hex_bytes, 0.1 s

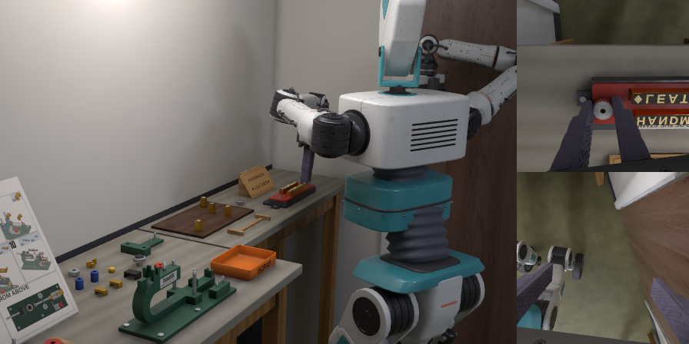R 528 392 2220, 0 100 0, 82 0 57, 128. L 172 588 2282, -8 100 3, -33 0 -94, 25. Base. Camera 632, 1 24 97, 100 -2 0

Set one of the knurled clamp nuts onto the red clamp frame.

800800800800800800000800800800800800800B04800800800
